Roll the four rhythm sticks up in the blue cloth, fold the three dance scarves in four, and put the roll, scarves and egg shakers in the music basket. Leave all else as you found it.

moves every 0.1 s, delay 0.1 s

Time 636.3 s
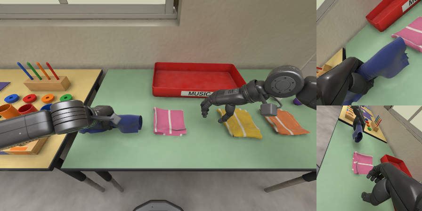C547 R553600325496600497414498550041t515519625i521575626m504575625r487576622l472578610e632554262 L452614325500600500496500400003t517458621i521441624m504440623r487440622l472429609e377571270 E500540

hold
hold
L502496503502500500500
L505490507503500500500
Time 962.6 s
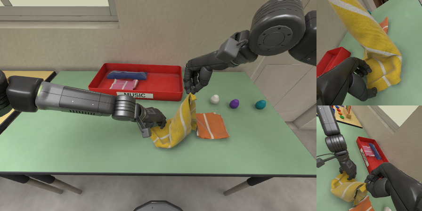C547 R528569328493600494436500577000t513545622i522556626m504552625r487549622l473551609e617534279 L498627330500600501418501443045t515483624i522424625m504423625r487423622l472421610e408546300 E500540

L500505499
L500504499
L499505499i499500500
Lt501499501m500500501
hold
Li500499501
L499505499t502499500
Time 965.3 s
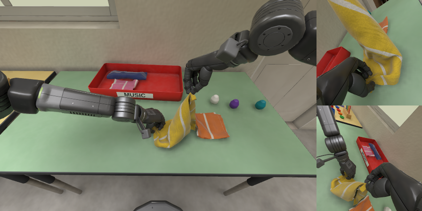C547 R528569328493600494436500577000t513545622i522556626m504552625r487549622l473551609e617534279 L498628330501600501418502443016t516466622i521435624m504434624r487437622l472435610e408548300 E500540

hold
L499505499t500498500i500502500m500501500r500501500l500502500
Lt500498500r500502500
Li500502500m500502500
L499505498500500501500i500502500l500501500
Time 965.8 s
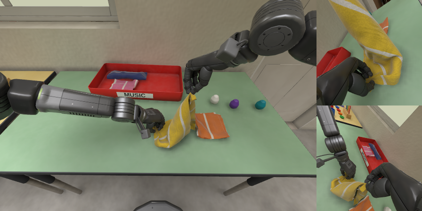C547 R528569328493600494436500577000t513545622i522556626m504552625r487549622l473551609e617534279 L498628331503600501418503443012t516464622i521438624m504436624r487439622l473437610e407549300 E500540

Lt500499500r500501500l500501500
Lt500499500i500502500m500501500r500501500l500502500
Lt500499500m500501500
Lt500498500i500502500r500501500
L499504499500500500500t500495499i500503499m500502500r500501500
Lt500495498i500503499m500502500r500502500l500501500
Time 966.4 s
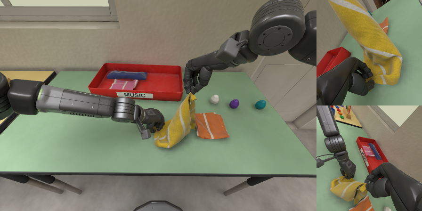C547 R528569328493600494436500577000t513545622i522556626m504552625r487549622l473551609e617534279 L498628330502600502418503443007t516462622i521441624m504438624r487441622l473439610e407549300 E500540

L499504499501500499500t500495499m500502500
Li500502500m500502500l500502500
L498503498501500499500
Lt500497499i500502500r500501500
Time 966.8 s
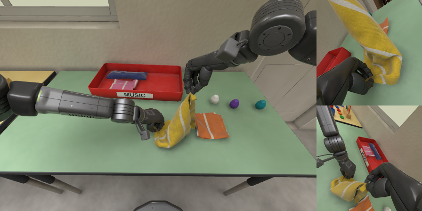C547 R528569328493600494436500577000t513545622i522556626m504552625r487549622l473551609e617534279 L498629330504600503418505443001t516458621i521443623m504441624r487443622l473440610e407550300 E500540

L499504499500500499500i500503500m500502500r500502500l500501500
L499504499500500499500l500501500
Lt500496499
Li500503499r500501500l500501500
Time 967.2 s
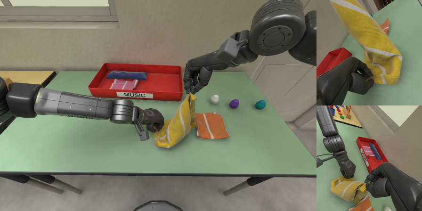C547 R528569328493600494436500577000t513545622i522556626m504552625r487549622l473551609e617534279 L498628331505600504418507443001t516458622i521443624m504442624r487444622l473442610e405551299 E500540

Lm500502500r500501500l500501500
Lt500495499l500502500
Li500504499r500501500
Lt500495498
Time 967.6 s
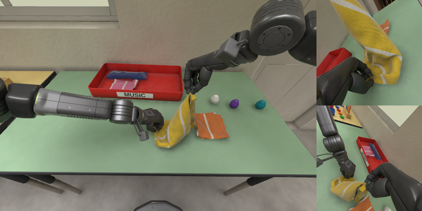C547 R528569328493600494436500577000t513545622i522556626m504552625r487549622l473551609e617534279 L498628331506600504418507443000t516458622i521443624m504442624r487446622l473444610e405551299 E500540

L499504498500500500500t500494498m500503500r500501500
Li500505499
hold
Lr500501500l500501500
L499504499t501492497i499506498m500503499
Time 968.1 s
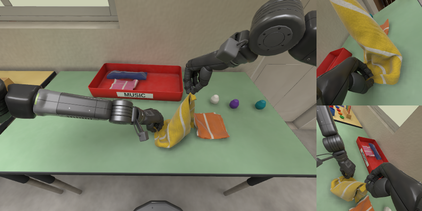C547 R528569328493600494436500577000t513545622i522556626m504552625r487549622l473551609e617534279 L498628330506600504418507443000t516458622i521444625m504443625r487446622l473444610e405551299 E500540

Lr500501500
L499503499
Li500506498l500501500
hold
hold
L499501499
L499502498
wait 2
L500501499
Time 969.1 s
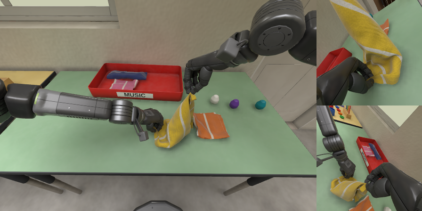C547 R528569328493600494436500577000t513545622i522556626m504552625r487549622l473551609e617534279 L498628330506600504418507443000t516458622i521444625m504444625r487447622l473446610e405551299 E500540

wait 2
Lt500491497
L500500499
hold
L500498499m500503499r500501500
L500497499
L499495500
L499494500
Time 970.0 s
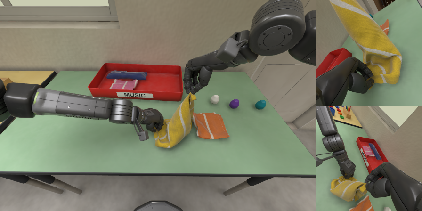C547 R528569328493600494436500577000t513545622i522556626m504552625r487549622l473551609e617534279 L498627330506600504418507443000t516458623i521444625m504444625r487448622l473446610e405550299 E500540

L500491500i500507498
L500489499
L500485499
L500482499t501490497m500504499l500501500
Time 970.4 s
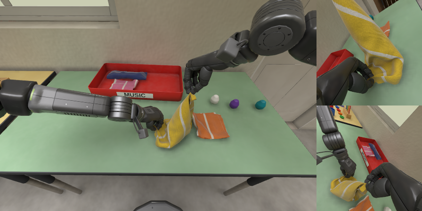C547 R528569328493600494436500577000t513545622i522556626m504552625r487549622l473551609e617534279 L498624330506600504418507443000t516458623i521444625m504444625r487448622l473446610e405548298 E500540

L500483500
L500488499r500501500
L500494499i499508497m501504498l500501500
Lt501489496
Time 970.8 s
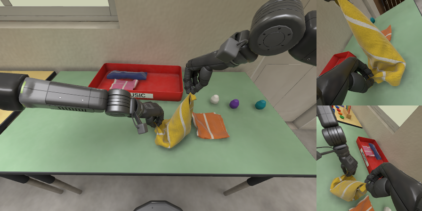C547 R528569328493600494436500577000t513545622i522556626m504552625r487549622l473551609e617534279 L498617330506600504418507443000t516458623i522444625m503444625r487449622l473447610e404543297 E500540

Lr500501500
hold
hold
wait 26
R497499500 L496495500500499500500
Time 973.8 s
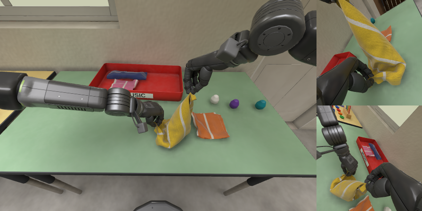C547 R528569328493600494436500577000t513545622i522556626m504552625r487549622l473551609e617534279 L498617330506600504418507443000t516458623i521444625m504444625r487450622l473448610e404543297 E500540

R495497500 L492489499499498501500e496488495
R492496500500499500500 L487483499499496501500e491484491
R492496500 L486481497498496501500e491484490
R491495501 L484478497498495501500e487483487
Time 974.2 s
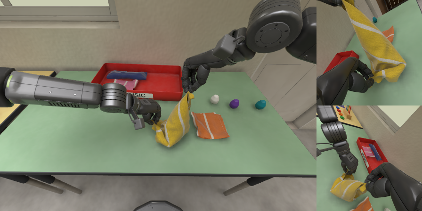C547 R526568328493600494435500576000t513545622i522556626m504552625r487549622l473551609e616533281 L495612330505600503420505440000t516458623i521444625m504444625r487450622l473448610e402539295 E500540

R492495502501499500500 L482476496498495501500
R492495502 L481475495498495501500
R494498502500499500500 L480477495498495501500
R495498502500499500500 L480477495498495501500
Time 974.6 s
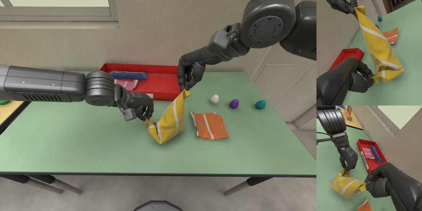C547 R522566329494600494434500575000t513545622i522556626m504552625r487549622l473551609e613532283 L486601328503600500425502434000t516458623i521444625m504444625r487450622l473448610e395532288 E500540

R497498502 L479476494498495501500
R498499502500499500500 L479476493498494501500
R500500503500498500500 L479476492497493501500
R501501503 L478476490497493501500e485490478
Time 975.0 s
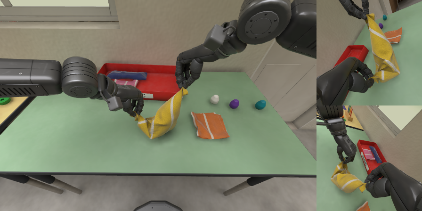C547 R521565330494600494433500574000t513545622i522556626m504552625r487549622l473551609e612532284 L478592326502600497431500427000t516458623i521444625m504444625r487450622l473448610e388529280 E500540

R502501503501498500500 L477475488498493501500t501490496m500505498e484492476
R502501503 L476475486498492501500e484492474
R502502503500498500500 L476476485497492501500
R503502503 L476478485497492501500
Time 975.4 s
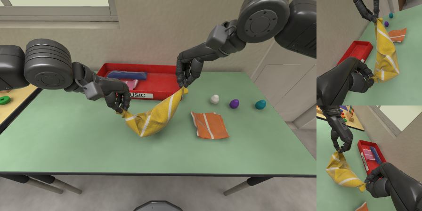C547 R522565332494600494431500572000t513545622i522556626m504552625r487549622l473551609e612533285 L468581320502600494440497420000t516458623i521444625m504444625r487450622l473448610e382526269 E500540

R504502503500499500500 L476479485497492500500
R504502504500499500500 L476481485497492500500
R504503504500498500500 L476483486498492501500
R505504503 L478486489498494501500
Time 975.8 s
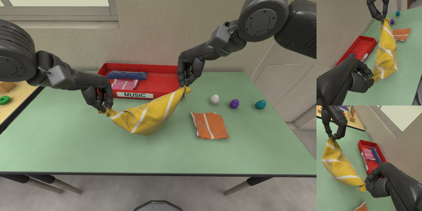C547 R523566334494600494430500571000t513545622i522556626m504552625r487549622l473551609e612533285 L460574315503600491448494415000t516458623i521444625m504444625r487450622l473448610e377527262 E500540

R506504503 L479489490497495501500
R506504503 L480491491497496501500
R506504503 L482493492498497501500
R505504502 L486495494498497500500
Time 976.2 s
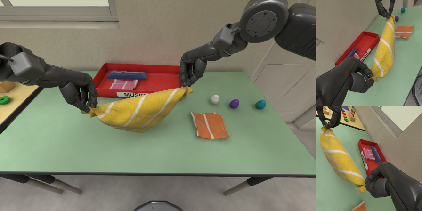C547 R526567335494600494429500571000t513545622i522556626m504552625r487549622l473551609e613535284 L451569311503599489454491412000t516458623i521444625m504444625r487450622l473448610e373530255 E500540

R504503501 L490497496
L495499498499499500500
L498500499
hold
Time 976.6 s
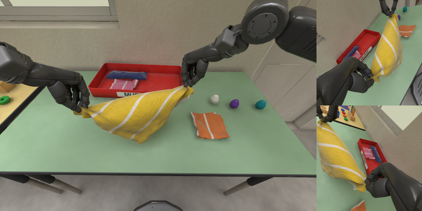C547 R527568336494600494429500571000t513545622i522556626m504552625r487549622l473551609e614536284 L448568310503599487456490411000t516458623i521444625m504444626r487450622l473448610e371533251 E500540

hold
hold
hold
hold
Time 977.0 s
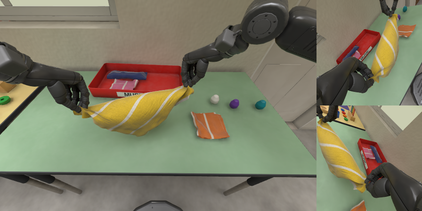C547 R527568336494600494429500571000t513545622i522556626m504552625r487549622l473551609e614536284 L447568310503599487456490411000t515458623i521444625m504444626r487450622l473448610e371533251 E500540

hold
hold
hold
hold
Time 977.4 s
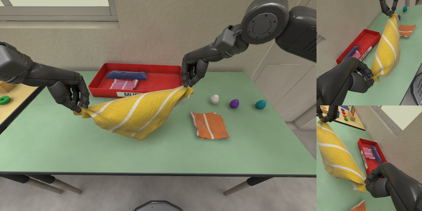C547 R527568336494600494429500571000t513545622i522556626m504552625r487549622l473551609e614536284 L447568310503599487456490411000t515458623i521444625m504444626r487450622l473448610e371533251 E500540

hold
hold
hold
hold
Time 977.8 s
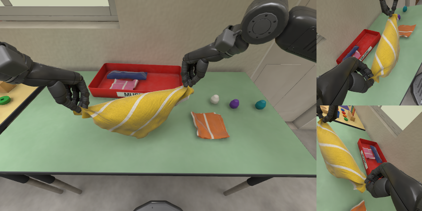C547 R527568336494600494429500571000t513545622i522556626m504552625r487549622l473551609e614536284 L447568310503599487456490411000t515458623i521444625m504444626r487450622l473448610e371533251 E500540

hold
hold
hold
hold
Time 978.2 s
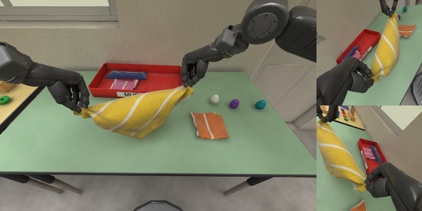C547 R527568336494600494429500571000t513545622i522556626m504552625r487549622l473551609e614536284 L447568310503599487456490411000t515458623i521444625m504444626r487450622l473448610e371533251 E500540

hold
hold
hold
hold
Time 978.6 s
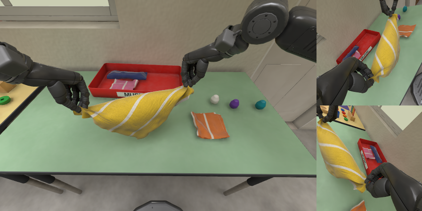C547 R527568336494600494429500571000t513545622i522556626m504552625r487549622l473551609e614536284 L447568310503599487456490411000t515458623i521444625m504444626r487450622l473448610e371533251 E500540

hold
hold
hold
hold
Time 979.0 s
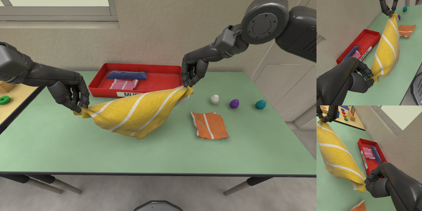C547 R527568336494600494429500571000t513545622i522556626m504552625r487549622l473551609e614536284 L447568310503599487456490411000t515458623i521444625m504444626r487450622l473448610e371533251 E500540

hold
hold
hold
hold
